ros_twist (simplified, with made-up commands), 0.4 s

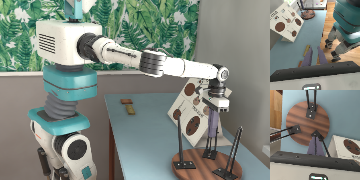R 359 -616 134, 0 0 -100, 41 91 0, 4. L 386 204 288, -13 -70 -71, -98 18 0, 24. Base. Camera -637 -1308 666, 61 74 -29, 77 -63 3

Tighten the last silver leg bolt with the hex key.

right_twist: {linear: {x: 0.000, y: 0.000, z: -0.017}, angular: {x: 0.00, y: 0.00, z: -0.52}}
right_gripper: {position: 0.000}
left_twist: {linear: {x: 0.000, y: 0.000, z: 0.000}, angular: {x: 0.00, y: 0.00, z: 0.00}}
left_gripper: {position: 0.024}
cmd_vel: {linear: {x: 0.000, y: 0.000}, angular: {z: 0.000}}
